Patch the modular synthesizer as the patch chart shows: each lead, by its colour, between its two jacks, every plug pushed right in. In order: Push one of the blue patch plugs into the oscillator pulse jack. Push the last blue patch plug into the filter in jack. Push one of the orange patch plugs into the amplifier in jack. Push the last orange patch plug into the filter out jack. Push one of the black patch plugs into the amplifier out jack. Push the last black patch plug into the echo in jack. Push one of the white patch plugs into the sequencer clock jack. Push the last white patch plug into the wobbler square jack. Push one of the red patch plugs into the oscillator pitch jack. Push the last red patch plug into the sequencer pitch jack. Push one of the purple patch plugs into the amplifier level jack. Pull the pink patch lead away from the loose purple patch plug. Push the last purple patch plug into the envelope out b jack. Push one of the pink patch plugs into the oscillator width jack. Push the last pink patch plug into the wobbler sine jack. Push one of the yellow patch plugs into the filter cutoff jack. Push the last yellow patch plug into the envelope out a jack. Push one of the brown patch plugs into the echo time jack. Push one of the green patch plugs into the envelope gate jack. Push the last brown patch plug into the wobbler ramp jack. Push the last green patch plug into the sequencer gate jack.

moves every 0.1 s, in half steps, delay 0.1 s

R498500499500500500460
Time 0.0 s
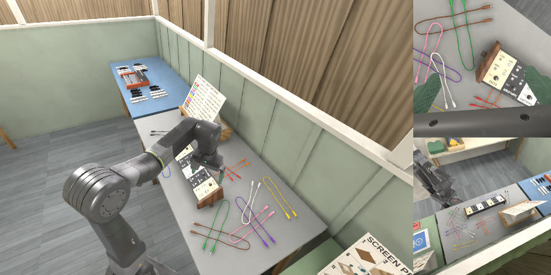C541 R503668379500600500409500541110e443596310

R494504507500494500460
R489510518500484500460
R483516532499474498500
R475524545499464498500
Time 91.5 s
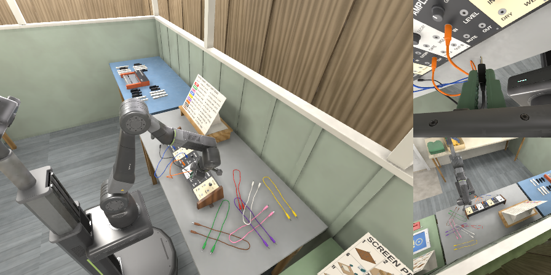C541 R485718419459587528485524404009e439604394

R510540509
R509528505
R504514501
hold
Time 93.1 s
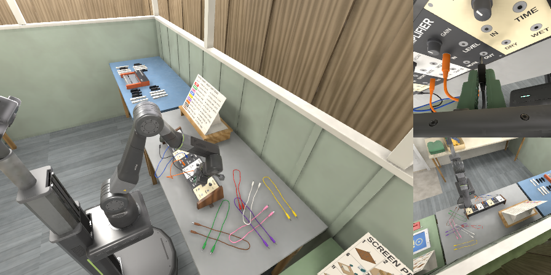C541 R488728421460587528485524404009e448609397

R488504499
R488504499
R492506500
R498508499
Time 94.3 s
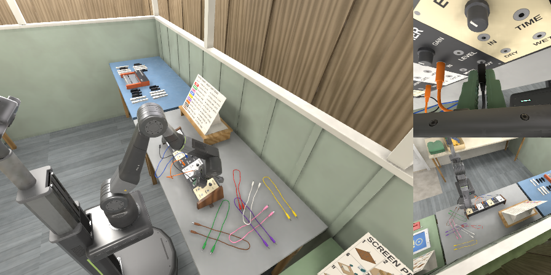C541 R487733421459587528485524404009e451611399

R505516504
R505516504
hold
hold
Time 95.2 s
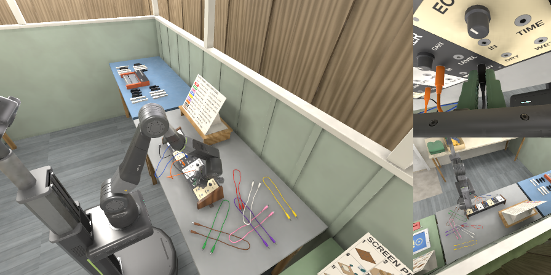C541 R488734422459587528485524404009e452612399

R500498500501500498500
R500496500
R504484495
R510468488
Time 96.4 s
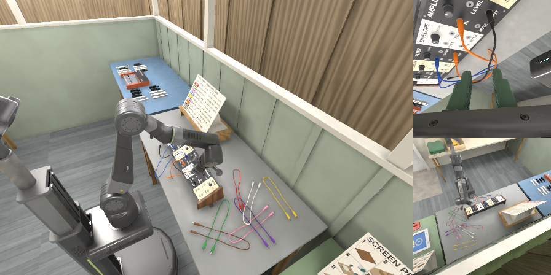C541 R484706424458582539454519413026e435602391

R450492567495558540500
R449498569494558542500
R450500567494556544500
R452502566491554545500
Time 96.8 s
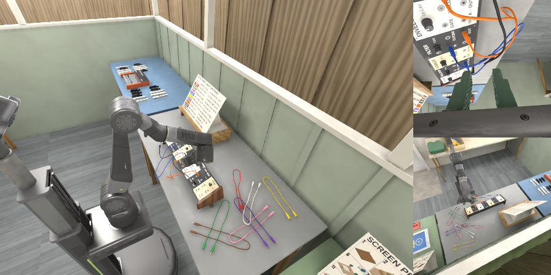C541 R473705439456570555419495441026e431601392

R453502564491552547500
R452502561490550549500
R454502560490548551500
R455502558489548553500
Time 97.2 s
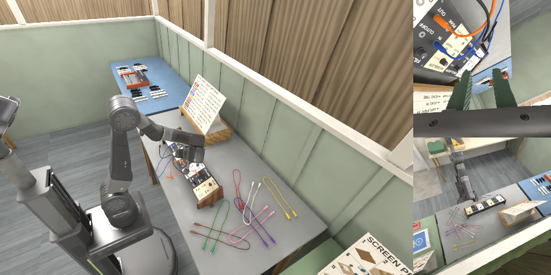C541 R463705453456559568411460477026e429601394

R456504554487546553500
R456504552487544554500
R456504552487542554500
R457504548484542556500
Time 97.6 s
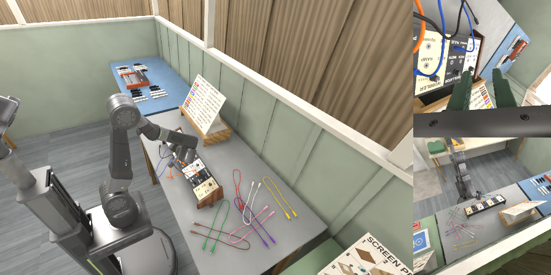C541 R454706465459549577433427510026e427601396

R458504544484540556500
R456504544486538556500
R457506542484538558500
R458508538484538558500
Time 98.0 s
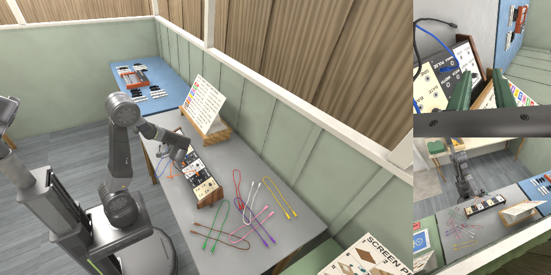C541 R444707475464542584475409535026e426601399

R459508536484536558500
R457510536483534560500
R457512534483534560500
R458514532482534557500
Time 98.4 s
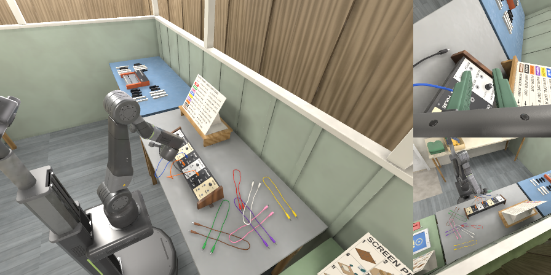C541 R435709484470538587527416546026e424601403

R458516530482534557500
R459520528481534559500
R461530527479534559500
R463540527478534556500
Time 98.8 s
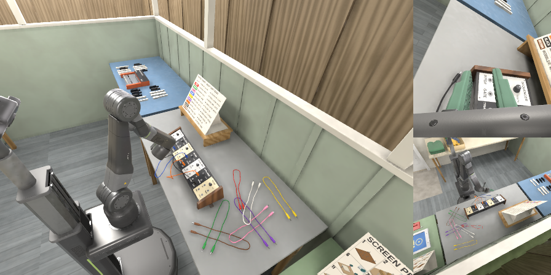C541 R426713491476539589572445543026e422602408

R470556525475536551500
R479570523472536546500
R487578523474534540500
R492580521477528531500
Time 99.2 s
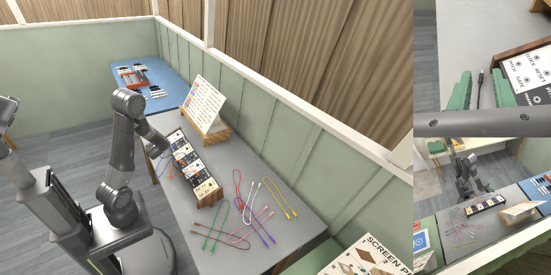C541 R420727497484548586595485527026e424606420

R495570519482520520500
R497556518488512511500
R498538516
R498524516
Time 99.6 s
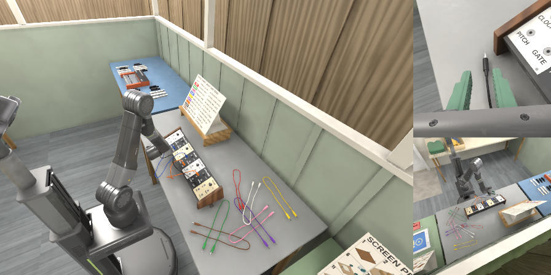C541 R419741501488556582599501514026e428615434

R498510508
hold
R501498498
hold
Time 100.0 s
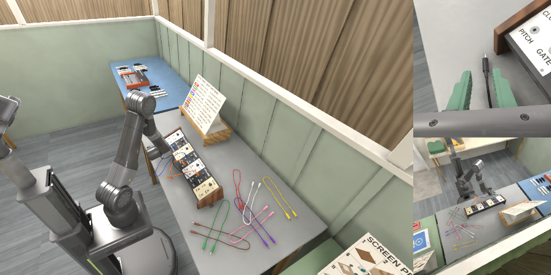C541 R419744503488556582599500514026e429618438

hold
hold
hold
R501498496
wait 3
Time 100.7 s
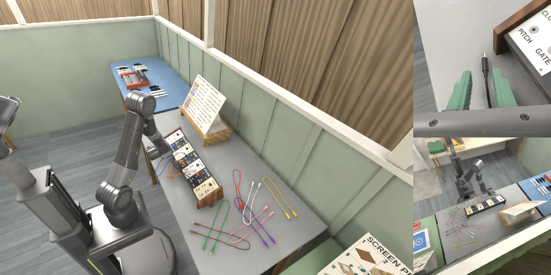C541 R420744503488556582599500514026e429618438

R500508508502500499495
R501516517504500499500
R500520523504500501500
R497520524504500501500
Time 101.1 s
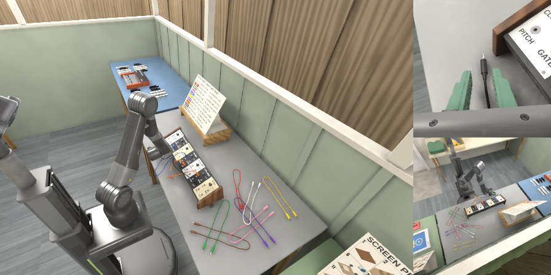C541 R420746506488555583599500514026e430621441

R498522522
R499518518502500501500
R499512512
R498506508
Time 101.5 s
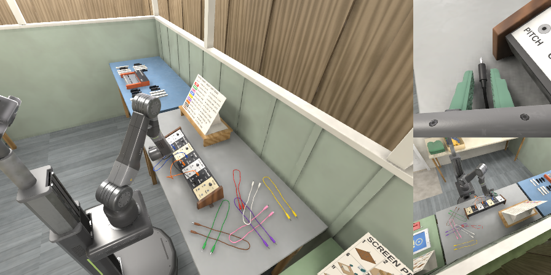C541 R419751511488554584599500514021e432626447

hold
R498500499500500500479
hold
hold
hold
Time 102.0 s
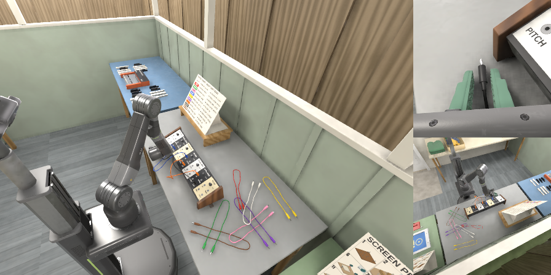C541 R419752512488554584599500514022e432627449

hold
hold
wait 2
R501484498
R499466498
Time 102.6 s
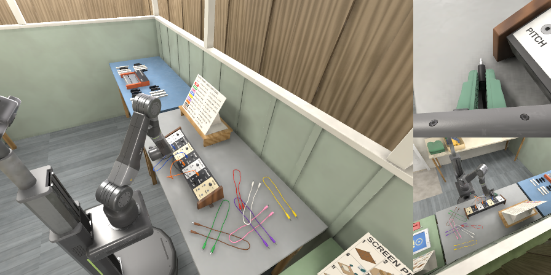C541 R419752512488554584599500514010e432627449

R497448487504492493500
R494434476509480482500
R492424462514470471500
R491422452519462464500
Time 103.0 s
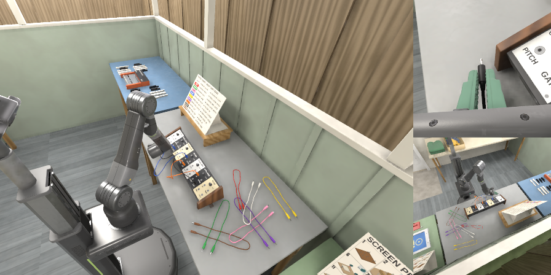C541 R418739509484551585597490524010e427616436

R494426446522456460500
R497434445522454458500
R500444442525454457500
R505452439525454455500
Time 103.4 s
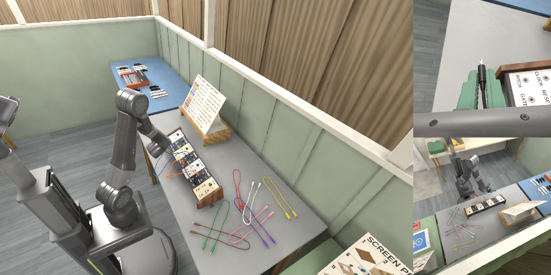C541 R417725499473545585580461546010e425608423

R511460439523454455500
R515468438523456455500
R520476437524456453500
R522480436524456453500
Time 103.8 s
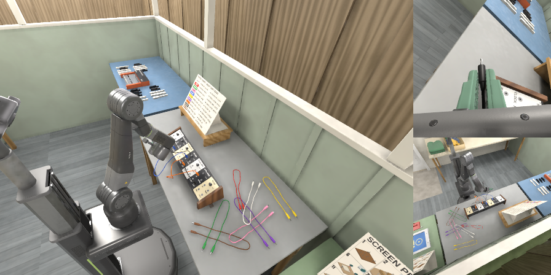C541 R420716483457541580537427557010e424603409

R525484434521456454500
R529486433521456454500
R533488435522454452500
R535490433522454452500
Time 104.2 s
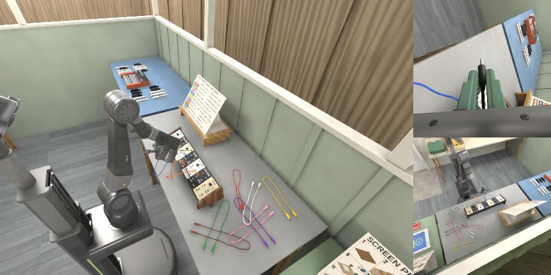C541 R425713471448545573495414550010e423601403

R538490432521454454500
R542490433523454455500
R546492432521454454500
R548492433521454454500
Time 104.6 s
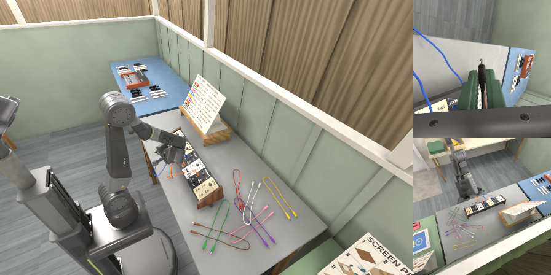C541 R433710456442553562451417525010e422599397

R552492434521452456500
R553492436521452456500
R557492439521452456500
R561490440519452455500
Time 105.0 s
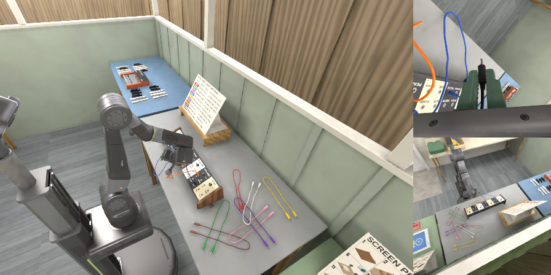C541 R444709441442564551423437490010e422599392

R564490443519450455500
R563490447519450455500
R565492452518450457500
R569490455518448457500
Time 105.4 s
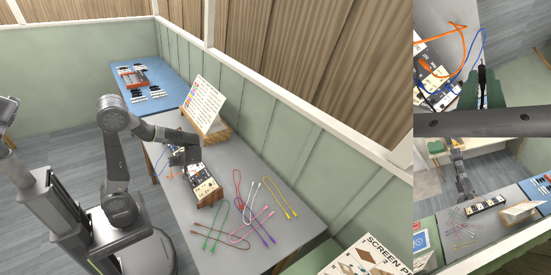C541 R460706427450577540419473448010e421598389

R570490459518448459500
R571492462518448459500
R572498464516446459500
R575504469513448460500
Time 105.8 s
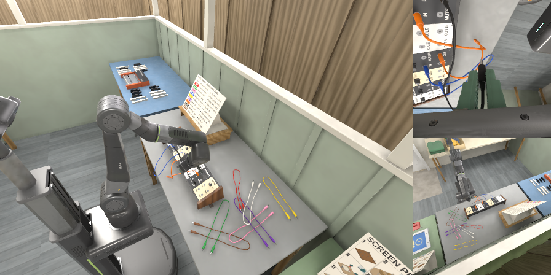C541 R475704418461586533442505418010e424599388

R577518476511450462500
R576534482510454465500
R562550493507466475500
R546562505504482485500
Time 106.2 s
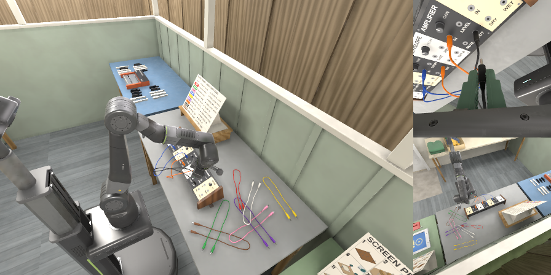C541 R491709413473592528479523405010e433601390

R530560511
R518552511
R510540507
R509526505
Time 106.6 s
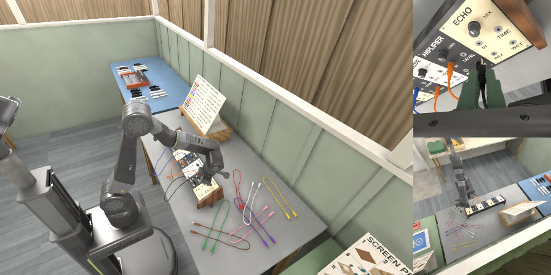C541 R498721414476593528484524404010e441605392

R503512503
hold
hold
hold
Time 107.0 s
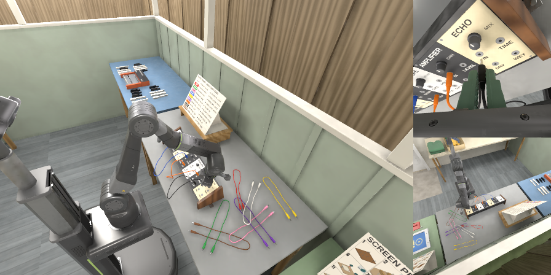C541 R499725415476593528484524404010e444607394

R498500499
hold
hold
R498500501
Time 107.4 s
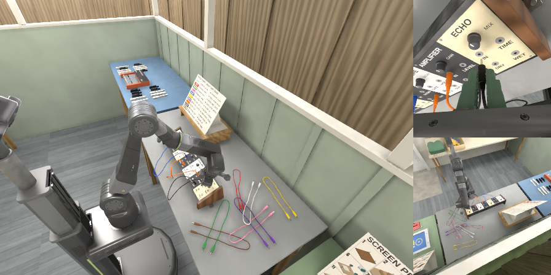C541 R499725415476593528484524404010e444607394

hold
hold
hold
hold
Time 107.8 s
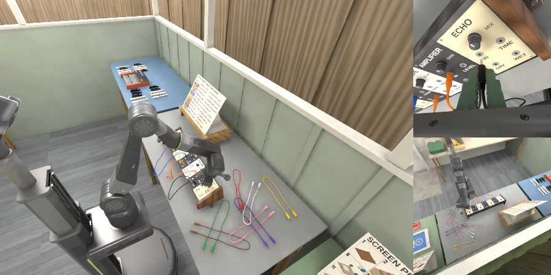C541 R499725415476593528484524404010e445607394

hold
R498500501
R497502503
R499504504
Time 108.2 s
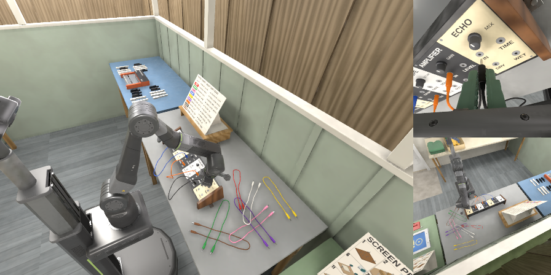C541 R499725415476593528484525404010e445607394

R501506504
R501508502
R501510502
R502508501
